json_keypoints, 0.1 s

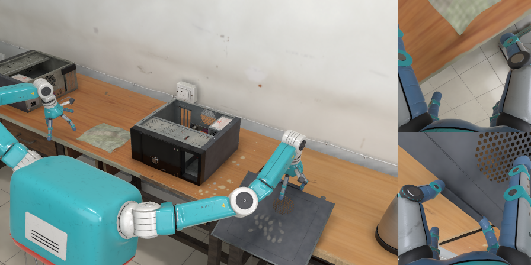R 595 -566 91, 17 -1 -98, 1 100 -1, 73, tips 0 -45 123, 84 0 118, 0 41 123, -76 0 122. L 400 451 93, 24 -8 -97, 17 -98 12, 124, tips 0 69 123, 96 0 108, 0 -69 123, -90 0 114. Camera -761 -968 1137, 73 44 -52, 53 -85 3
{"right": {"points": [574.5, -564.5, 208.8, 595.0, -612.0, 91.0, 595.8, -519.3, 90.2], "thumb": [0.0, -44.9, 122.7], "index": [83.7, 0.0, 118.4], "middle": [0.0, 41.2, 122.5], "ring": [-76.0, 0.0, 121.7]}, "left": {"points": [370.7, 460.6, 208.9, 412.1, 380.9, 101.5, 387.4, 522.1, 84.2], "thumb": [0.0, 69.2, 123.1], "index": [96.2, 0.0, 108.4], "middle": [0.0, -68.6, 122.9], "ring": [-90.0, 0.0, 113.8]}}

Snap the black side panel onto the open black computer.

{"right": {"points": [565.2, -564.5, 223.7, 588.8, -604.7, 106.5, 589.5, -526.8, 105.8], "thumb": [0.0, -5.5, 106.9], "index": [84.6, 0.0, 118.1], "middle": [0.0, -12.0, 91.5], "ring": [-75.9, 0.0, 121.8]}, "left": {"points": [370.5, 460.6, 208.9, 411.9, 381.0, 101.5, 387.2, 522.0, 84.2], "thumb": [0.0, 68.6, 122.6], "index": [96.3, 0.0, 108.3], "middle": [0.0, -68.0, 123.0], "ring": [-94.1, 0.0, 110.1]}}
